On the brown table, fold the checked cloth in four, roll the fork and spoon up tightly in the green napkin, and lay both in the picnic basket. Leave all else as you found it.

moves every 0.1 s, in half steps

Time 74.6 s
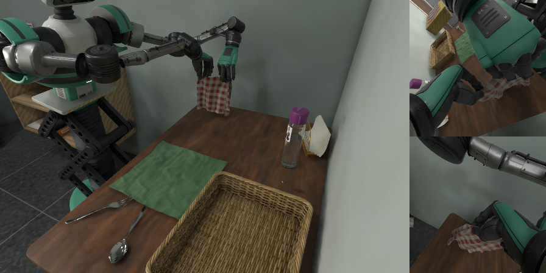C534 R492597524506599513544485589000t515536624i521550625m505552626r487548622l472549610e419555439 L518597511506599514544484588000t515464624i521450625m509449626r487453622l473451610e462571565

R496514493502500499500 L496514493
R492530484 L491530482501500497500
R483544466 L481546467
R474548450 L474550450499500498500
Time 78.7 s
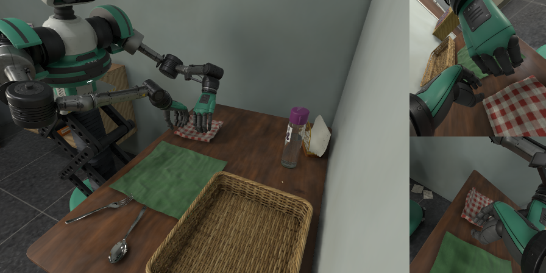C534 R464626459500600501554499584016t515531624i521562625m504563625r487563622l472565609e390564388 L491625459500600500533500594016t515469624i521437626m504438625r487437622l473435610e455592546

R477494372504536503500e416484442 L495476516498454501500
R476502371504536503500e412490451 L493488517500450500500
R478502370504536503500e414490459 L493492517500450500500
R478500370504538503500e418488468 L496490518500450500500e485504541
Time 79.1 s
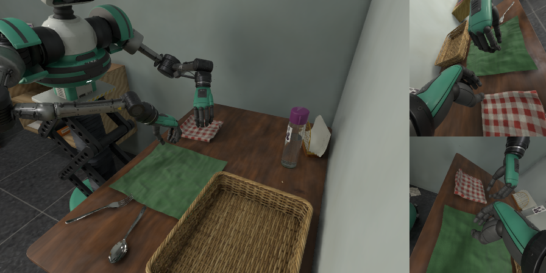C534 R459626432499600504575498567016t515531624i521562625m504563625r487563622l472565609e372561377 L489623462500600500499500600016t515469624i521437626m504438625r487437622l473435610e451594555

R476502371502538504500e424486474 L496492518501450502500
R478500370501536502500 L495490516500450500500
R478502370502536504500 L493494517500448500500
R478502370504536503500 L493492517500448500500
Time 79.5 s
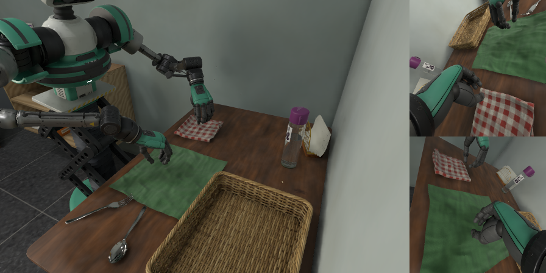C534 R454626405499600507590498544016t515531624i521562625m504563625r487563622l472565609e356559372 L488621466500600500463500593016t515469624i521437626m504438625r487437622l473435610e448596562

R478502370504538503500 L493492517500450500500
R478502370503538501500 L495490516500450500500
R478502370501536502500e465488498 L495492516500448500500
R478500370501536502500e472488499 L493492517500448500500
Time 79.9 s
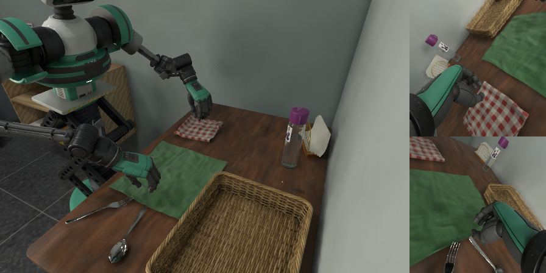C534 R449627378499600509598499519016t515531624i521562625m504563625r487563622l472565609e346557371 L487619469500600499432501573016t515469624i521437626m504438625r487437622l473435610e445598564

R478500370504538503500e479490499 L493492517501450502500
R480502382504534503500 L495492516501454502500
R483502401501528502500 L495494512500462500500
R487502435500518500500 L496496509502474499500
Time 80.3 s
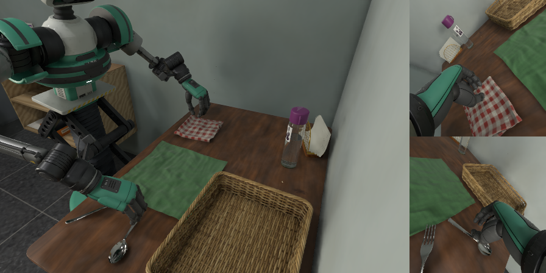C534 R445627355500599511600500496016t515531624i521562625m504563625r487563622l472565609e344556371 L486618472500600499413500549016t515469624i521437626m504438625r487437622l473435610e443601562

R493498470500510500500
hold
hold
hold
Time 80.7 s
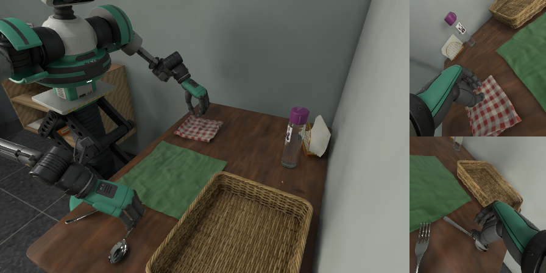C534 R445627353501599511600500494016t515531624i521562625m504563625r487563622l472565609e343556371 L486618473500600500412500547016t515469624i521437626m504438625r487437622l473435610e443601561

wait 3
R501498502
hold
hold
R500500500
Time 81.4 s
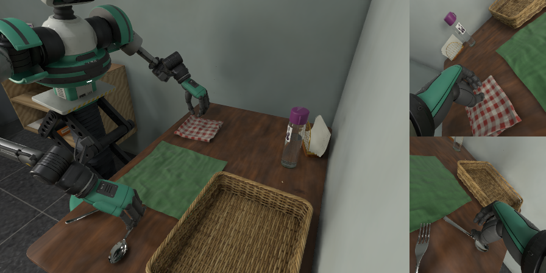C534 R445627353501599511600500494016t515531624i521562625m504563625r487563622l472565609e343556371 L486618473500600500412500547016t515469624i521437626m504438625r487437622l473435610e443601561

R500504500t500496500i500504500m500503500r500504500l500504500
R496528500498502501500t500492500i500508500m500508500r500508500l500508500
R494554501498504501500m500507500
R491564500500504500500
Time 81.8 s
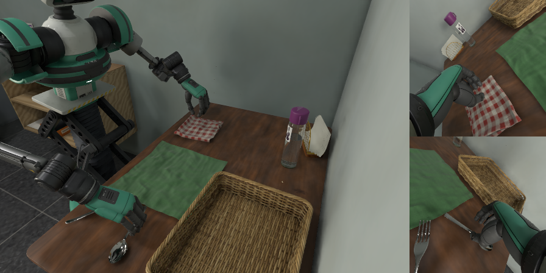C534 R444634354500599510600500492031t515524624i521570625m504570625r487571622l472572609e344558372 L486618473500600500412500547016t515469624i521437626m504438625r487437622l473435610e443601561

R495556498500504500500
R497546499
R499536503
R498520501
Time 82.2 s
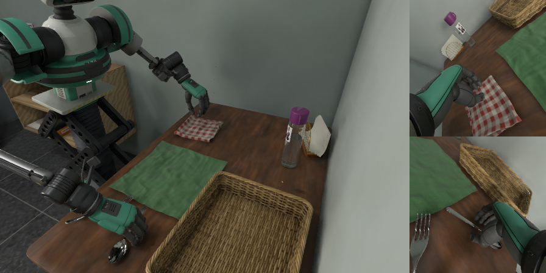C534 R444643353501599510600500491032t515524624i521570625m504570625r487571622l472573609e346562372 L486618473500600500412500547016t515469624i521437626m504438625r487437622l473435610e443601561

R500506500
hold
Rm500501501
Rt500502501i500498500m500499501r500496500l500497500
Rt500504501i500495500m500497501r500494500l500495500
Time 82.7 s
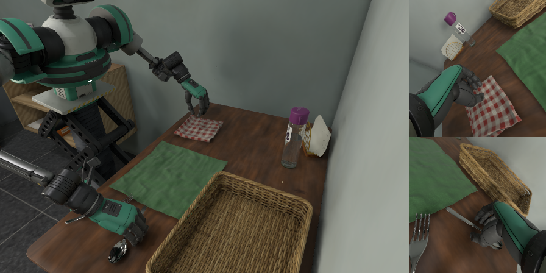C534 R444643353501599510600500491030t515524624i521569625m504569625r487569622l472571609e346562372 L486618473500600500412500547016t515469624i521437626m504438625r487437622l473435610e443601561

Rt500504500m500496501r500494500l500495500
Rt500506500i500495500m500495500r500494500l500495500
Rt500505500i500495500m500495500r500494500l501495500
Rt500505500i500495500m500495500r500494500l501495500
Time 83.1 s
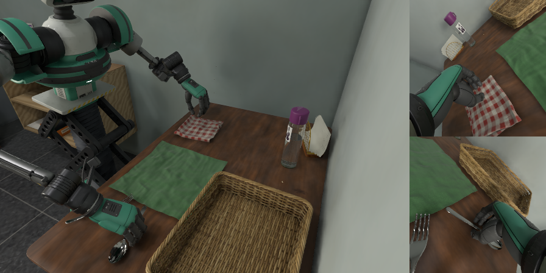C534 R444643353501599510600500491018t515530625i521562625m504563625r487561622l472564609e346562372 L486618473500600500412500547016t515469624i521437626m504438625r487437622l473435610e443601561

Rt500505500i500495500m500496501r500494500l500495500
Rt500505500i500495500m500496501r500494500l500495500
Rt500505500i500495500m500496500r500494499l500495500
Rt500505500i500495500m500495500r500495499l500495500
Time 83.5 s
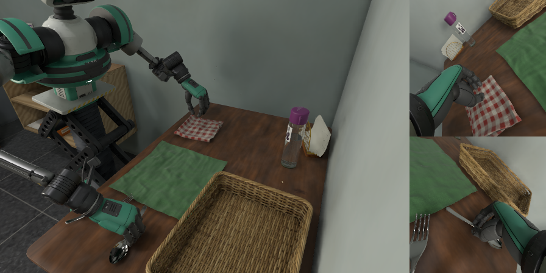C534 R444643353501599510600500491006t515536625i521557626m504558625r487553622l472558609e346562372 L486618473500600500412500547016t515469624i521437626m504438625r487437622l473435610e443601561

Rt500506500i500494500m500495500l500495500
Rt500501500i500499500m500496501l500496500
Rt500500499i500500499m500496500
R498504501500500500500t500507498i500495498m500501500r500496500l500496500
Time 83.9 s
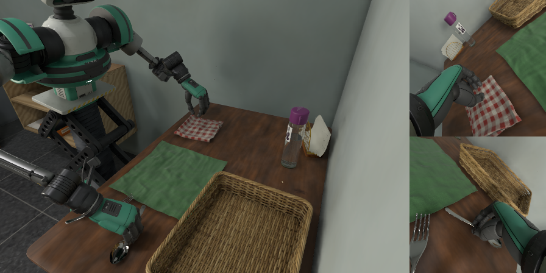C534 R444643353501599510600500491002t515537625i521556626m504552625r487551621l472553609e346562372 L486618473500600500412500547016t515469624i521437626m504438625r487437622l473435610e443601561

Rt501513497i499491498m500501500
Rt501518495i499489497m500501500
Rt501516494i499489496m500498499r501497499
Ri499489496m500497499r501496498
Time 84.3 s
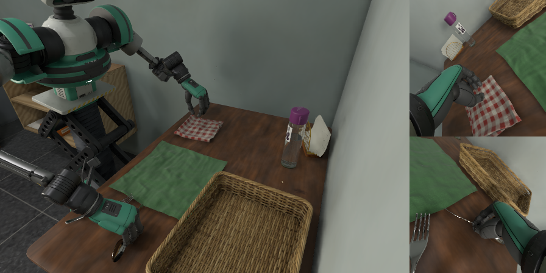C534 R444643353501599510600500491000t515544624i521553626m504552624r487549622l472550609e346562372 L486618473500600500412500547016t515469624i521437626m504438625r487437622l473435610e443601561

Rt501511496
Rm500499500
hold
R499500498
R497494495
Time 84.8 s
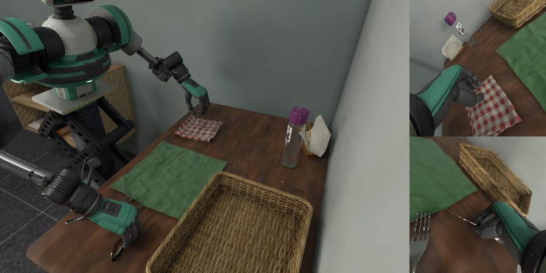C534 R444643353501599510600500491000t515543624i521553626m504551624r487548621l472550609e346562372 L486618473500600500412500547016t515469624i521437626m504438625r487437622l473435610e443601561

R498482492
R501464502
R505450518t501507498i500492497r501499500l500499500
R507446544
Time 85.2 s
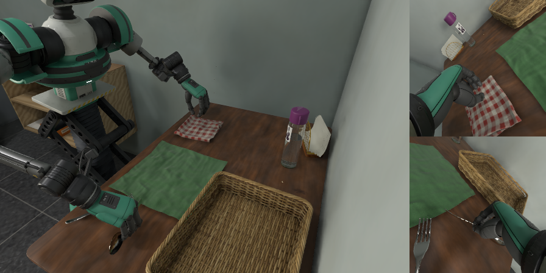C534 R444636355501599510600500491000t515543624i521552626m504551624r488548621l472549609e344560372 L486618473500600500412500547016t515469624i521437626m504438625r487437622l473435610e443601561

R511450566500502500500t501508497e485474497
R513462583500506500500t501509497r500498499e492478497
R517474595501512502500t501510496i499491497
R519490603501516502500t501511496r500497498
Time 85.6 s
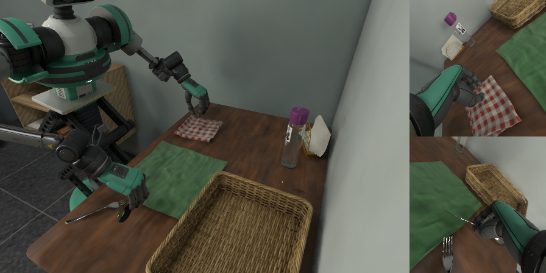C534 R447629373501600510599500485000t515543624i521553626m504551624r487548621l472549609e342556371 L486618473500600500412500547016t515469624i521437626m504438625r487437622l473435610e443601561

R519502607501520502500t501512495i499490496
R519506607502522499500i499489496
R519504607502522499500
R520506609500522500500t501512496i499490496m500499499r501499500
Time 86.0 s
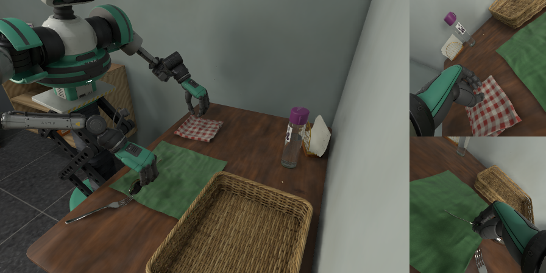C534 R451630395503599510595500470000t515543624i522552626m504551624r487547621l472549609e347558372 L486618473500600500412500547016t515469624i521437626m504438625r487437622l473435610e443601561

R521508606500522500500e560522507
R518516596502522499500
R513528579502518499500
R508540550501510502500
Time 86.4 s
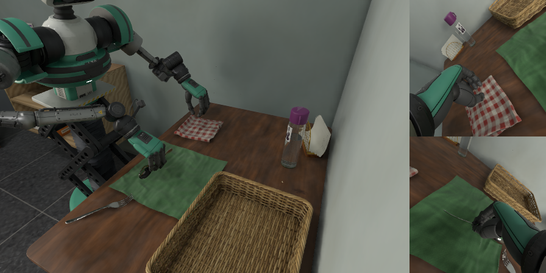C534 R455634414504599510591500457000t516543624i522551626m504551624r488548622l472549609e359564374 L486618473500600500412500547016t515469624i521437626m504438625r487437622l473435610e443601561

R503546523500504500500t500508497i499493497m500500501
R501540506500502500500
R498532501
R499516498
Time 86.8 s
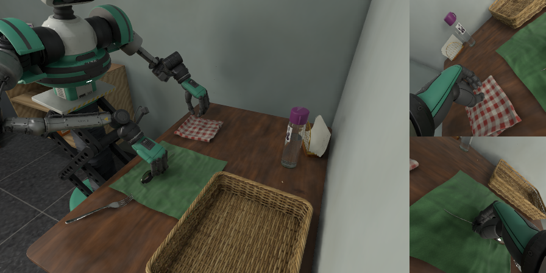C534 R455642415504599510590501456000t516543624i522551625m504551625r488548621l472549609e362569376 L486618473500600500412500547016t515469624i521437626m504438625r487437622l473435610e443601561

hold
hold
Rt500506498i499495498r500498499
Rt500502500i500498500r500499500
Rt500499500i500501500m500501500r500501500
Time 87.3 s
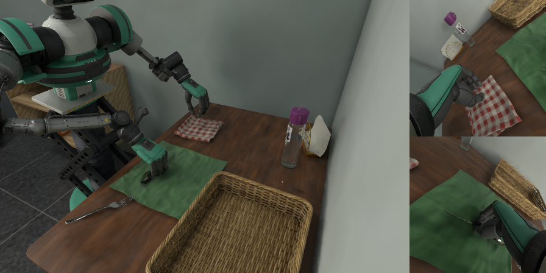C534 R455642415504599510590501456000t516542625i522552626m504551625r488548622l472549609e362569376 L486618473500600500412500547016t515469624i521437626m504438625r487437622l473435610e443601561

Rt500499500i500501500m500502500r500502500l500502500
Rt500499499i500502499m500503500r500503500l500503500
Rt500499499i501506501m500503500r500503500l500504500
Rt500496499i501509499m500506500r501505500l500507500
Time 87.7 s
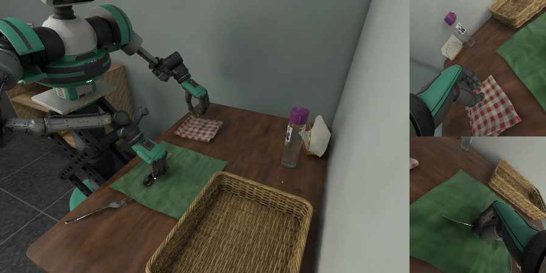C534 R455642415504599510590501456000t515538624i522552626m504555625r488552622l472553609e362569376 L486618473500600500412500547016t515469624i521437626m504438625r487437622l473435610e443601561

Rt500489499i501515499m500511500r500511500l500514500
Rt500490500i499513500m500509501r500514500l500511500
Ri499507500r500509500l500508500
Rr500505500l500505500
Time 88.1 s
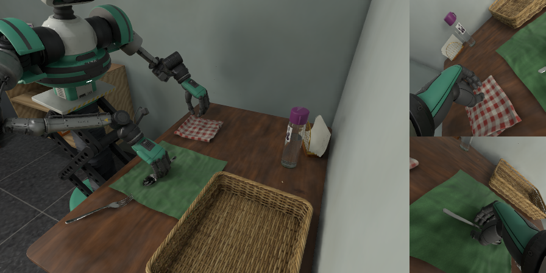C534 R455642415504599510590501456022t515529624i521566626m504564625r488564622l472565609e362569376 L486618473500600500412500547016t515469624i521437626m504438625r487437622l473435610e443601561

Rm500501500
R500498500
R500484500
R500466500e499482494
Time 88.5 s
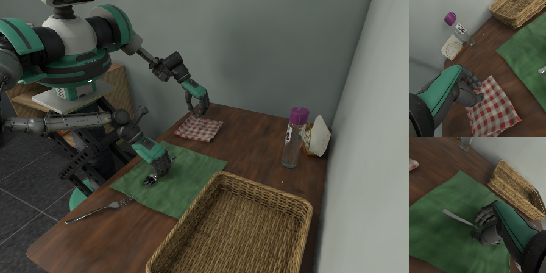C534 R455640415504599509590501456023t515528624i521565625m504565625r488566622l472568609e362569376 L486618473500600500412500547016t515469624i521437626m504438625r487437622l473435610e443601561

R495446496500502500500e493472490
R489438488500504500500
R469444466500512500500
R448460443500522500500
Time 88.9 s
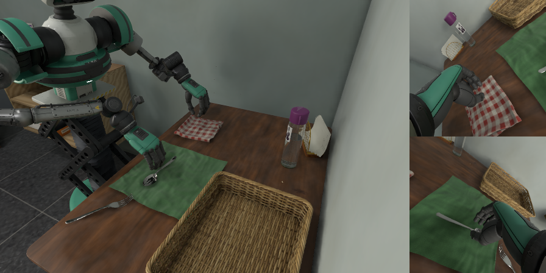C534 R451629410505599509587500451023t515528624i521565625m504565625r488566622l472568609e357563373 L486618473500600500412500547016t515469624i521437626m504438625r487437622l473435610e443601561

R434476424500528500500
R428492416500532500500
R424498413500534500500
R421500412500534500500
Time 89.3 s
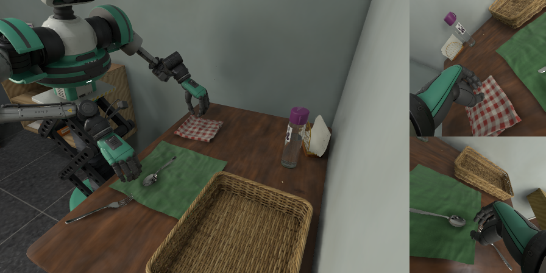C534 R436627393507599508573500432023t515528624i521565625m504565625r488566622l472568609e340559372 L486618473500600500412500547016t515469624i521437626m504438625r487437622l473435610e443601561

R423498411500532500500
R426498417500532500500
R436498427500528500500
R449500445500522500500
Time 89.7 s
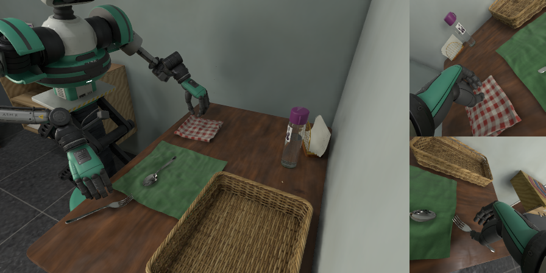C534 R421626376509599506557500418023t515528624i521565625m504565625r488566622l472568609e324553374 L486618473500600500412500547016t515469624i521437626m504438625r487437622l473435610e443601561

R473500469498512501500
hold
hold
R500498500
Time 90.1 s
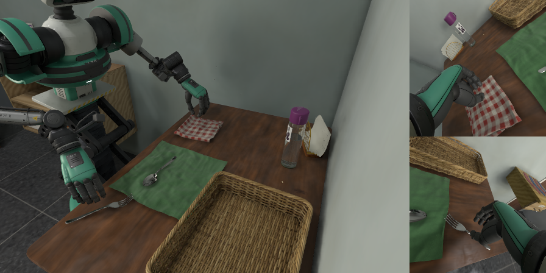C534 R419627374509599505554499416023t515528624i521565625m504565625r488566622l472568609e321552375 L486618473500600500412500547016t515469624i521437626m504438625r487437622l473435610e443601561

hold
R500504500t500497500i500503500m500503500r500503500l500503500
R502530499503498501500t500496500i500505500m500505500r500505500l500505500
R502554499
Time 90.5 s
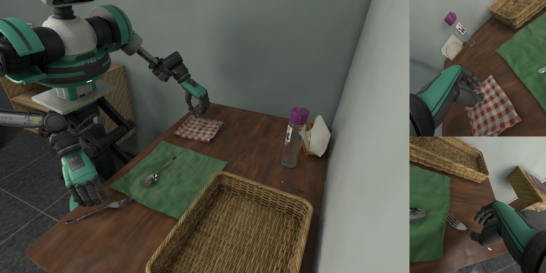C534 R419630374509599506555500417029t515525624i521569625m504569625r488570622l472572609e322552375 L486618473500600500412500547016t515469624i521437626m504438625r487437622l473435610e443601561

R501564497500498500500
R500558500500498500500t500499500
R500546500
R500536500
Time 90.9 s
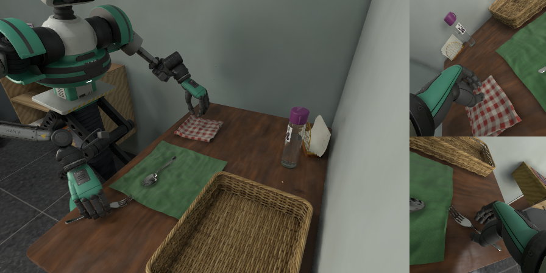C534 R419642373508599506556501417032t515524624i521570625m504570625r488571622l472573609e325556374 L486618473500600500412500547016t515469624i521437626m504438625r487437622l473435610e443601561

R500520500
hold
hold
Rt500504500i500495500m500496501r500495500l501495500
hold
